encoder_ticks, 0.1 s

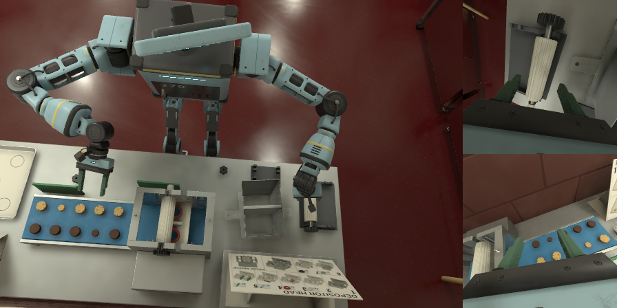R joints 109 61 -94 130 -148 79 86, 541 -281 331, 80 -13 -58, -16 -99 0, 68. L joints 79 72 -78 93 -118 81 26, 441 546 118, -1 33 -94, -1 -94 -33, 74. Torso joints 457. Base. Camera 887 139 1506, -41 4 -91, -6 100 7
3294,2740,983,3521,369,2942,3022,68,2951,2867,1155,3109,700,2970,2340,74,457,0,0,2048

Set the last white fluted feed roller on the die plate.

3294,2740,983,3521,369,2943,3022,68,2946,2864,1153,3102,696,2962,2340,74,457,0,0,2048
